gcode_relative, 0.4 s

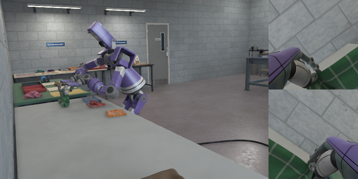R 550 -178 908, 54 0 -84, 84 0 54, 0, tips 19 49 120, 24 57 126, 5 51 124, -12 48 121. L 548 27 907, 54 0 -84, -84 0 -54, 0, tips 19 -50 120, 31 -57 126, 4 -53 124, -13 -50 121. Base. Camera 905 1916 1257, -47 -86 -18, -87 48 -5

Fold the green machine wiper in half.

T1 G91 G1 X-24.4 Y-0.1 Z-17.4 A0.0 B-4.3 C0.0 S0.0
T2 G91 G1 X-24.8 Y-0.1 Z-17.2 A-0.1 B-4.5 C0.0 S0.0
